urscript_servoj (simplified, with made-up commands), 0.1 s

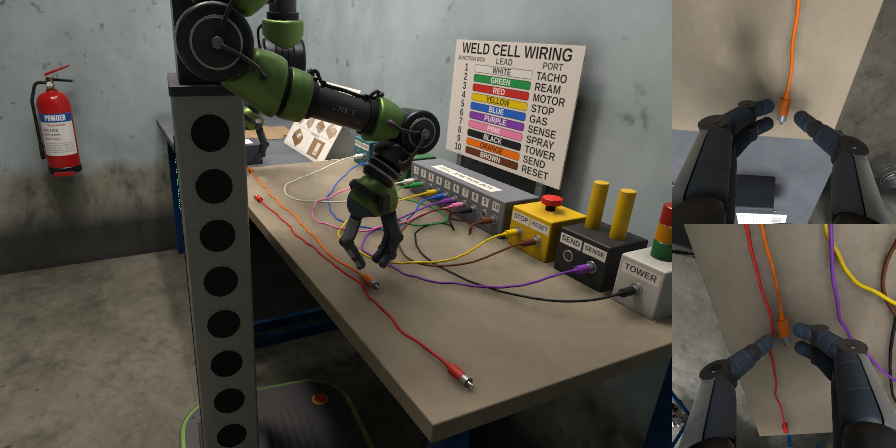R joints -1 -37 110 -5 -112 -8, 136 -227 51, 2 0 -100, 99 14 2, 21, tips 0 -20 145, 12 18 147, -12 19 147. L joints 85 -4 86 -39 -92 -76, 41 559 52, 0 0 -100, -99 -12 0, 22, tips 0 20 145, 12 -19 146, -12 -19 147. Torso joints 813. Base. Camera -177 -981 436, 29 88 -37, 95 -30 2
right: servoj([-0.0144, -0.6425, 1.9151, -0.0847, -1.9463, -0.1335])
right: rq_move(212)
right: set_thumb([0.000, -0.020, 0.145])
right: set_index([0.012, 0.018, 0.147])
right: set_middle([-0.012, 0.019, 0.147])
left: servoj([1.4799, -0.0621, 1.4989, -0.6801, -1.6062, -1.3233])
left: rq_move(212)
left: set_thumb([0.000, 0.020, 0.145])
left: set_index([0.012, -0.019, 0.146])
left: set_middle([-0.012, -0.019, 0.147])
set_torso([0.813])
set_base([0.000, 0.000, 0.0000])

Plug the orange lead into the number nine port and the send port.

right: servoj([-0.0130, -0.6207, 1.8716, -0.0860, -1.9431, -0.1344])
left: servoj([1.4800, -0.0596, 1.4689, -0.6796, -1.5842, -1.3052])
